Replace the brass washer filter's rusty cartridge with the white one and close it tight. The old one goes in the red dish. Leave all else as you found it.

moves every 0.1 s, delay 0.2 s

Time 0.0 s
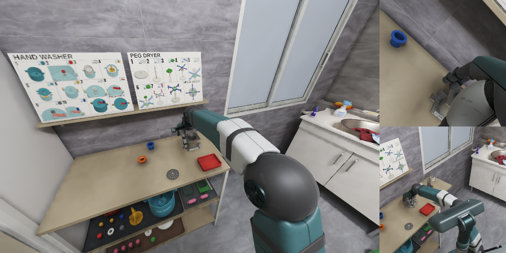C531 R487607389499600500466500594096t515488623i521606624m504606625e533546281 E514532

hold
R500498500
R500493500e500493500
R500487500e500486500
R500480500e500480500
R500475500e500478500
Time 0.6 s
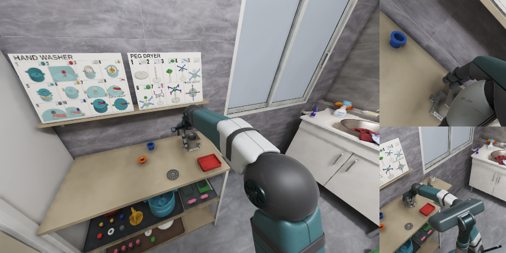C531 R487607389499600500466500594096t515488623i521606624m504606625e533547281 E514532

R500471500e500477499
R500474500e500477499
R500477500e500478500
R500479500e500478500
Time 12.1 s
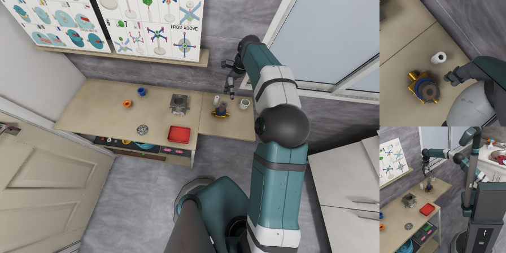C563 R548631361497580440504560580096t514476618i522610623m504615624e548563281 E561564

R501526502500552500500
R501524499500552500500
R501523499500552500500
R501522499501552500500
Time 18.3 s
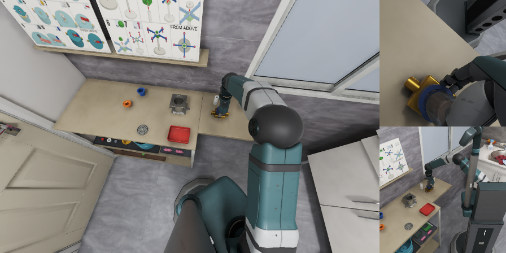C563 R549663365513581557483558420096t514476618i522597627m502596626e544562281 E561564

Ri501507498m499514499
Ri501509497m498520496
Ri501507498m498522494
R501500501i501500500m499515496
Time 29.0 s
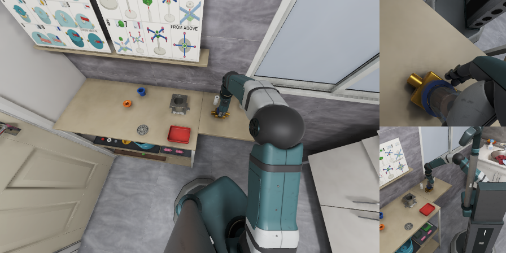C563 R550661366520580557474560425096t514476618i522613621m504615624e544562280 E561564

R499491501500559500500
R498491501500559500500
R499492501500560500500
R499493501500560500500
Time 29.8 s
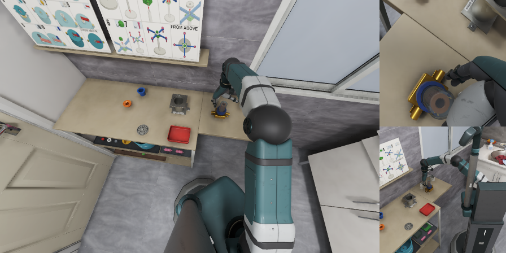C563 R549653363555580476427560532096t514476618i522613621m504615624e544568284 E561564

R501500501500561500500
R501499501500562500500
R502499501500562500500
R502500500500561500500
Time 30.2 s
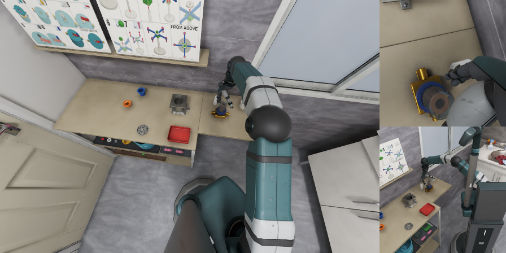C563 R548653362517580442477560576096t514476618i522613621m504615624e547571286 E561564

R502500500500560500500
R502499500501560500500
R501500499500560500500
R501500499500559500500
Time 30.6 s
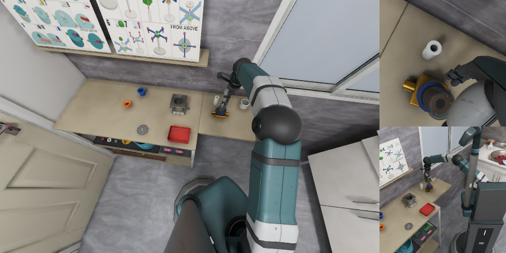C563 R547653363467580449544561566096t514476618i522613621m504615624e549567283 E561564

R501502499500559500500
R501505499500558500500
R501508498500558500500
R500509498500557500500
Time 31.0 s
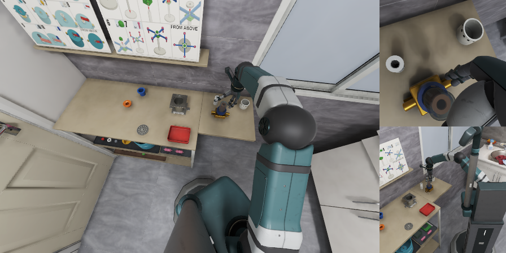C563 R547653364440580491579560511096t514476618i522613621m504615624e549561279 E561564

R500509498500557500500
R500510498500556500500
R499513501500556500500
R498516503500552500500
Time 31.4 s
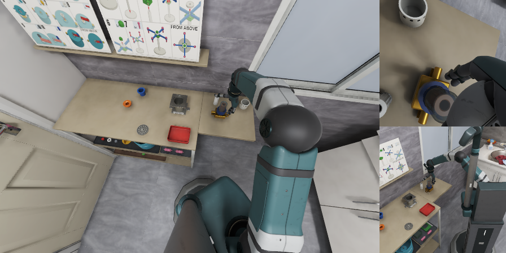C563 R547656365453580538562560450096t514476618i522613621m504615624e547558277 E561564

R499511503500534500500
R500504501500514500500
hold
R500500499
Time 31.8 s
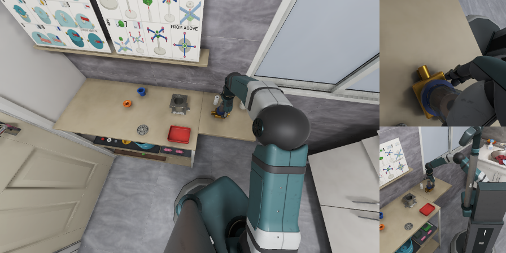C563 R548662367487580559517560422096t514476618i522613621m504615624e545561279 E561564

Ri499493503m500490501
Ri500491504m500480503
Ri500492503m500481502
Rm501478502
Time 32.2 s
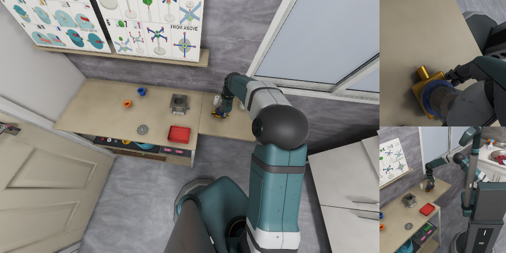C563 R548662367488580559516560422096t514476618i522612622m504612625e545561279 E561564

Ri501497501m501478501
R500498503m501478500
Ri501498500m502478500
Ri500499500
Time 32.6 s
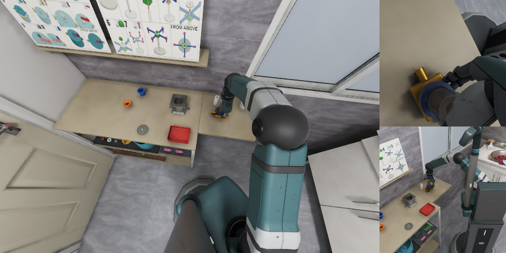C563 R548662366488580558516560421096t514476618i522605624m504603626e545561280 E561564

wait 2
Ri499492501m500480500
Ri498490502m500479500
Ri498487502
Ri498483502
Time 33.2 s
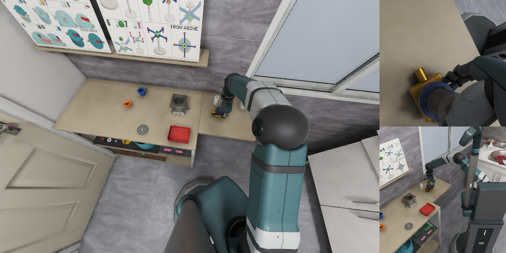C563 R548663366488581558516559421096t514476618i522603624m504602626e545561280 E561564

Ri498480502
Ri499478502
Ri499478502
Rm501482499
Rm501482499
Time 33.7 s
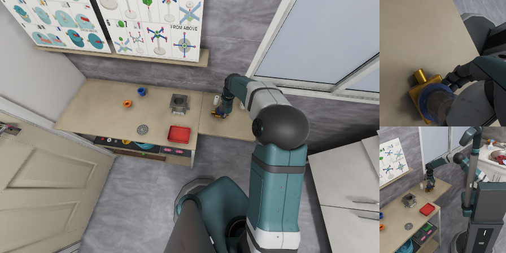C563 R548663365488581558516559421096t514476618i521598625m503599627e545561280 E561564

Rm501481499
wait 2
R498497508502478500500m501481499
R498499509502456500500
R498499509503444501500
R497499509503443501500m501482498
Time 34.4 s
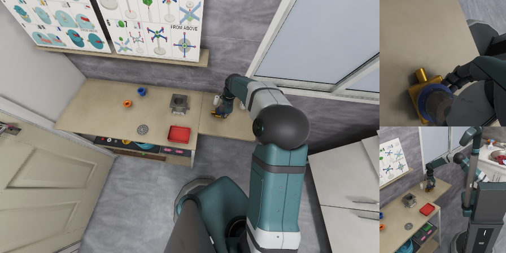C563 R548663365477581554530558425096t514476618i521597625m503596627e545561280 E561564

R495500508503442501500
R494499507503441500500
R492499506503441500500i500481501m501483499
R490499504502441500500m501483499
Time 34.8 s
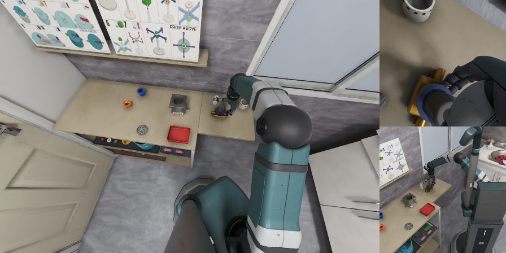C563 R547664364444580521574560469096t514476618i520596626m503595626e548562281 E561564

R490499501501441500500
R490499499501440500500
R490499497500439500500
R491499494499439500500
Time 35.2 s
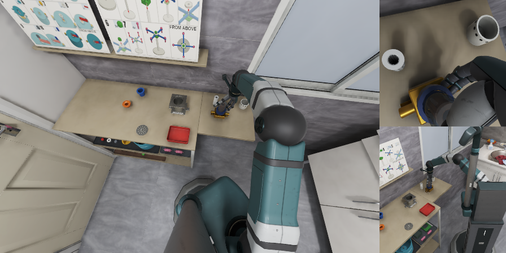C563 R547663364445580475572560533096t514476618i521595626m503595626e549566282 E561564

R493499493499439500500
R496499491499439500500
R498499491498438500500
R499499491498438500500
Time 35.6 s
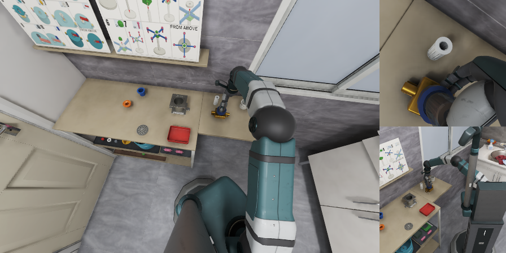C564 R547663362483581444523559578096t514476618i521595626m502595626e549571285 E561564

R501499491498438500500m501482499
R504499491498439500500m501482498
R506499492498438500500
R507499492498439500500m501482498
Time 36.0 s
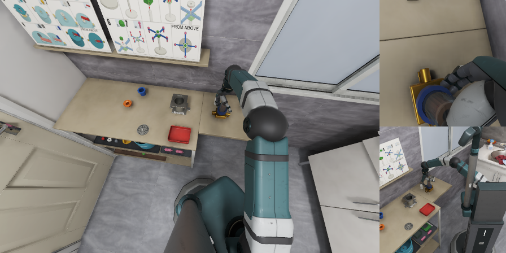C563 R549663362533581451456559568096t514476618i521594626m503594626e546573286 E561564

R507499493498439500500m501482498
R509499494498443500500
R510499496498462500500
hold
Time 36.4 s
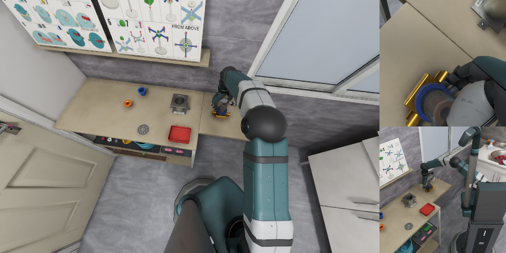C563 R550663364560580493421560512096t514476618i520595625m502592626e544571285 E561564

hold
hold
Ri500503501m500512501
R510502499i500508499m499522497
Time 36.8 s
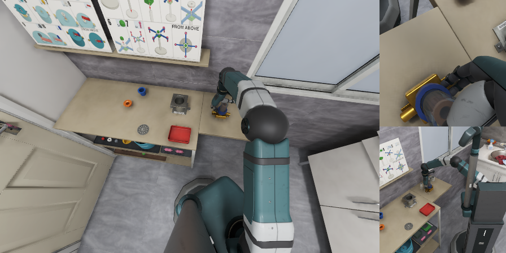C563 R550662364560580506421560493096t514476618i520595625m501593626e543569284 E561564

Ri500512497m499522496
R503503500500499500500i501515494m499522493
R501501500500499500500i501513494m499508499
R499499500i501508496m501498502
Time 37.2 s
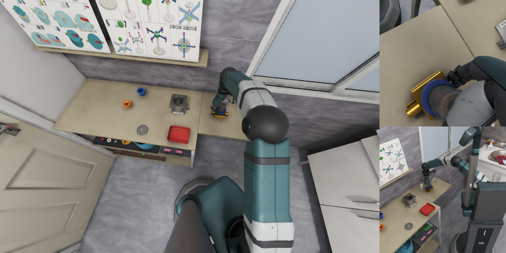C563 R551663364560580506420560493096t514476618i521610622m500615623e543569285 E561564

Ri501499501m503490505
R498500500i500494503m503492503
Ri500494503m502497500
R500500499m502501499
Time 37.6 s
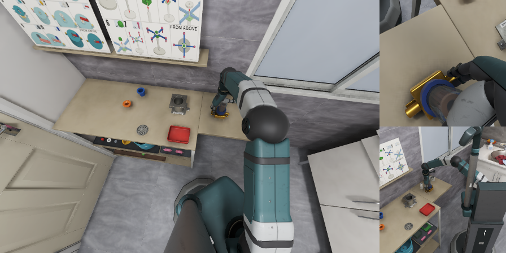C563 R551663364560580506421560492096t514476618i522618619m501615625e543569285 E561564

R502500500
hold
R501498500t501511505i500492504m501492501
R495492499500499500500
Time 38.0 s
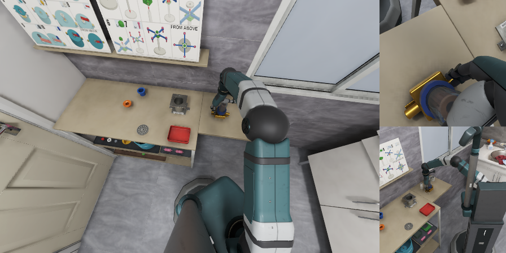C563 R551663364560580506421560492096t514476618i522614621m504614625e543569285 E561564

R489486498501501500500
R490485500504518500500
R495487502508537502500
R500489504512548504500
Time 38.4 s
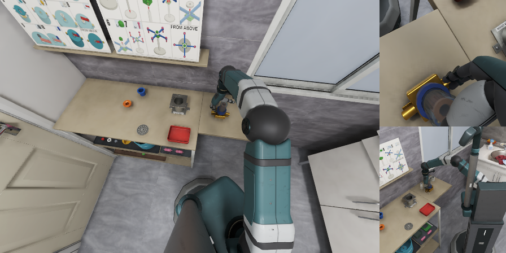C563 R548659363560580506420560495096t515487623i522606624m504606626e542567284 E561564

R501490504513550506500
R502490503514551508500
R503492503515550511500
R503494502517549513500
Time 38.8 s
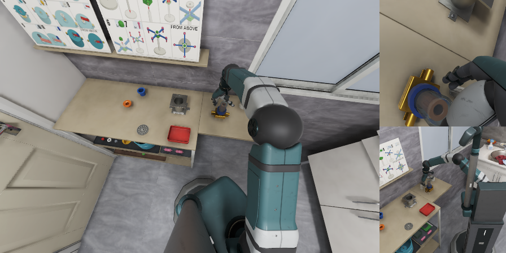C563 R548655364550585481434551555096t515487623i522606624m504606626e543562280 E561564

R503495500517549516500
R504497499518548518500
R505500498518547521500
R505503497519545523500
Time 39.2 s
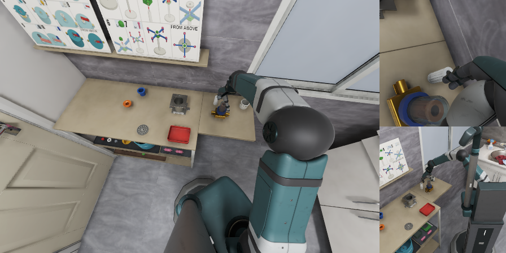C563 R548653365516596478482524595096t515487623i522606624m504606626e546553273 E561564

R505505495520543526500
R506507494521541528500
R505508494520537529500
R503505496513523519500
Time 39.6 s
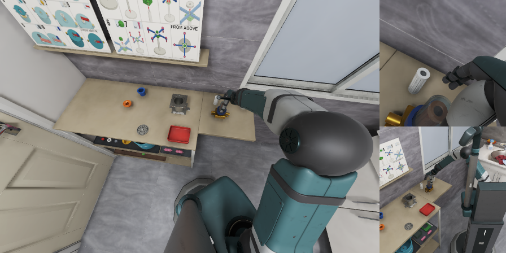C563 R548655364476597508539502592096t515487623i522605624m504606626e548547266 E561564

R502502498505509508500
hold
hold
hold
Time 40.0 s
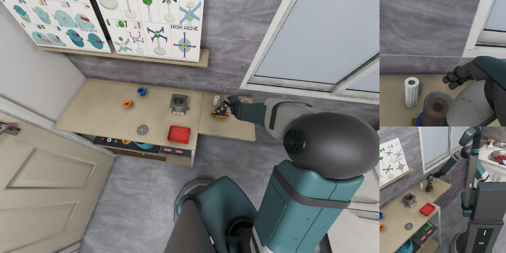C563 R549656364461586531563500578096t515487623i522605624m504606626e549546265 E561564

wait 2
Rt500514501i499487501m500491499
Rt500517501i499484501m500488499
Rt500514501i500487500m500488500
Rt500512500i500489500m500487500
Rt500513500i500488500m500488500
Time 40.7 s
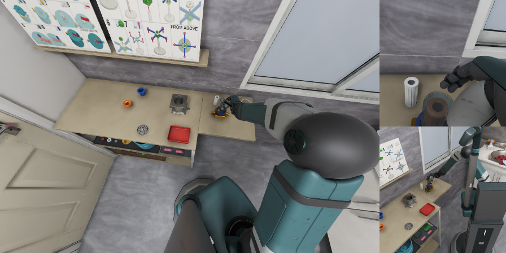C563 R549656364461587531563500578077t515502624i521591625m505596625e549546265 E561564

Rt500511500i500488500m500488500
R500500500t500511500i500488500m500488500
Rt500509500i500488500m500488500
Rt500509500i500493500m500488500
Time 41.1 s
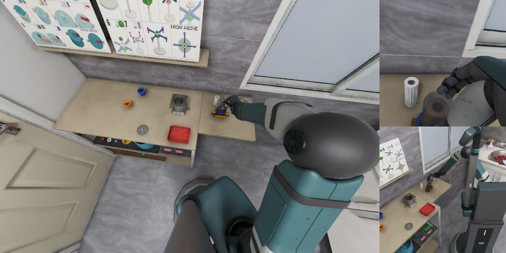C563 R549656364461587531563500578049t515515624i521577625m505581625e549546265 E561564

Rt500500499i500498500m500499500
Rt501510498i500493498m500501499
Rt502520495i500487496m500498498
Rt502521495i499486496m500495498
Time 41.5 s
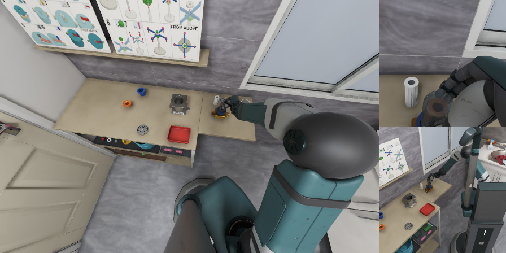C563 R549656364461587531563500578038t515518624i521571626m505573625e549546265 E561564

Rt502523495i499484496m500493499
R500499500i499483496m500493499
R500497500
R500496500t502523494
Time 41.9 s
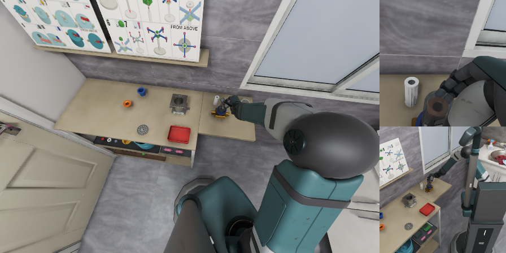C563 R549656364461587531563500578035t515521624i521571625m504572625e549546265 E561564

R500495500
R500495500
R500495500
R500492500
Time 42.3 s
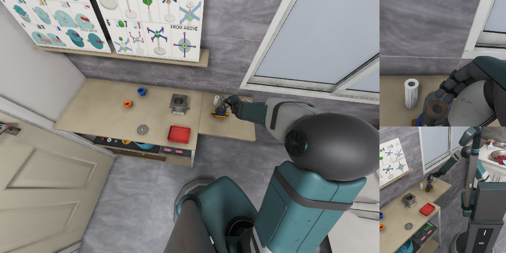C563 R549654364461587531563500578035t515521624i521570626m504572625e549545264 E561564

R500487500
R500479500
R500471500
R500465500
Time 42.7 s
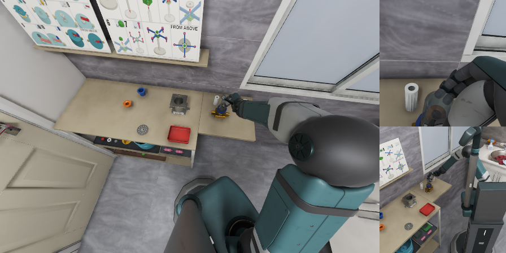C563 R549650364461587531563500578035t515521624i521570626m504572625e549544262 E561564

R500463499t503524494i499482495
R500466499t503525493m500493498
R500472500
R500481500
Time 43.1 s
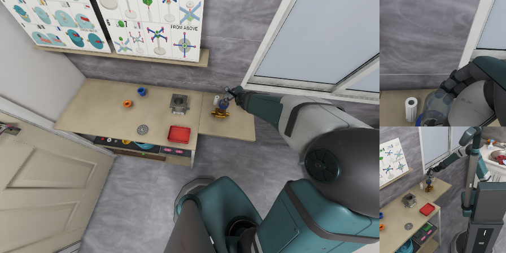C563 R549636364461586531563500578035t515521624i521570626m504572625e548539255 E561564

R500490500
hold
hold
hold
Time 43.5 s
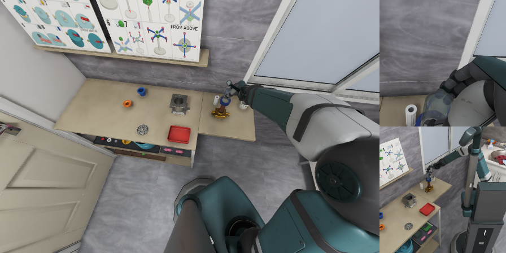C563 R549630364461587531563500578035t515521624i521570626m504572625e548536251 E561564

R505500487500501500500
R511500472500503500500
R517500459501504500500
R519502454500505500500
R519511456500505500500
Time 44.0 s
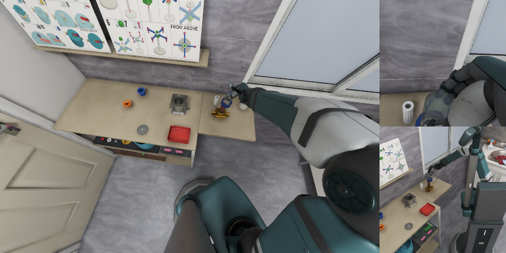C563 R551630358461586532564500577035t515521624i521570626m504572625e548534246 E561564

R516521461499505500500
R512532472
R507539484499502500500
R504542493
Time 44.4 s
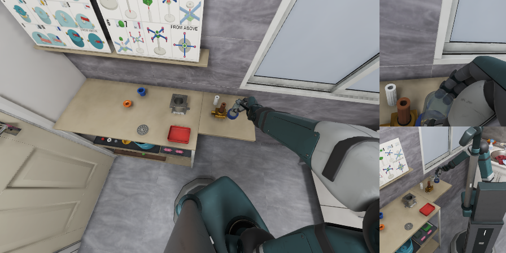C563 R558634341464586535569500572035t515521624i521570626m504572625e549530237 E561564

R502542498
R501542499
R500540500
R500533500
